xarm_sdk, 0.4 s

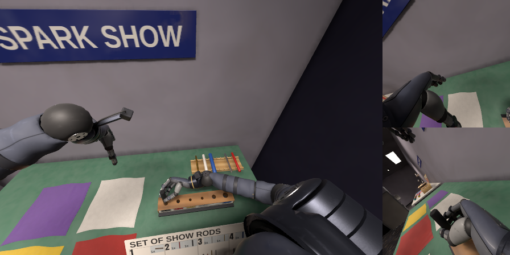R 403 -57 917, -27 91 -31, 95 30 3, 14, tips 15 31 124, 22 60 125, 3 61 125, -13 60 122, -27 58 109. L 518 48 1204, 0 0 -100, -100 0 0, 96, tips 15 12 123, 21 -106 124, 4 -106 125, -13 -107 122, -28 -104 102. Base. Head -30 40. Camera 124 -43 1551, 66 -39 -64, -50 -86 0
right.set_servo_cartesian([403.0, -57.4, 917.1, 174.4, -71.6, 112.5])
right.set_gripper_position(124)
right.move_thumb(14.5, 31.5, 123.5)
right.move_index(22.0, 59.6, 125.1)
right.move_middle(3.0, 61.3, 124.8)
right.move_ring(-12.8, 60.1, 121.5)
right.move_little(-27.3, 57.9, 109.3)
left.set_servo_cartesian([517.5, 47.6, 1203.8, 180.0, 0.0, -90.0])
left.set_gripper_position(850)
left.move_thumb(15.1, 12.0, 123.1)
left.move_index(21.1, -105.7, 124.2)
left.move_middle(4.0, -106.2, 125.3)
left.move_ring(-12.5, -106.9, 121.6)
left.move_little(-28.1, -104.4, 102.2)
base.move(0.0, 0.0, 0.0)
head.move(-30.3, 40.0)

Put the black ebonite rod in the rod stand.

right.set_servo_cartesian([402.6, -56.7, 902.2, 174.5, -71.6, 112.4])
right.set_gripper_position(3)
right.move_thumb(15.3, 58.4, 112.5)
right.move_index(21.2, 46.5, 120.1)
right.move_middle(4.0, 51.1, 120.0)
right.move_ring(-11.8, 55.5, 119.9)
right.move_little(-27.2, 57.9, 109.3)
